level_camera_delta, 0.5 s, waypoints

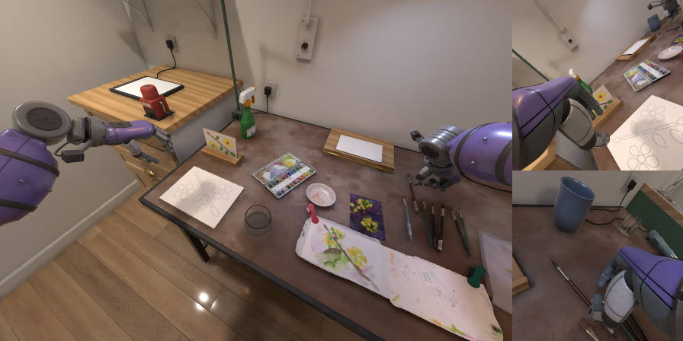R 568 474 377, -5 100 5, 100 5 -5, 5, tips 18 32 106, 18 59 107, 7 43 74, -10 40 65. L -272 334 383, 20 96 20, -69 28 -67, 32, tips 15 -23 124, 21 -70 126, 4 -70 125, -13 -71 122. Base. Camera 524, 0 72 69, 100 0 0

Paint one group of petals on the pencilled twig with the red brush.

R505504509506539497501t500501501i500503501m500500501r500500500 L500501500500500500500t500500500m500500500r500500500 B500500500
